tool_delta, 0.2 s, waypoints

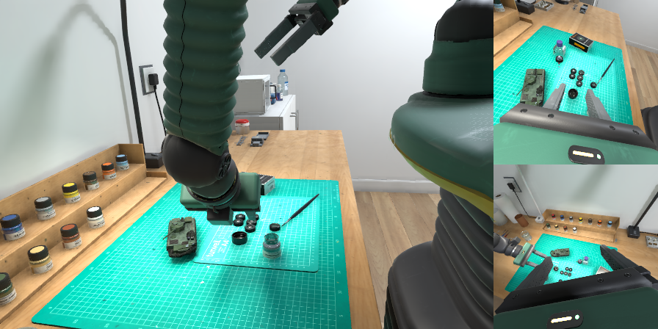R 46 13 751, -76 64 -12, -24 -10 97, 110. L -34 275 564, 10 64 76, 99 0 -13, 48. Camera 358, -2 31 95, 100 5 0

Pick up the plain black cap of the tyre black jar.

R500500500500500500500 L497500513
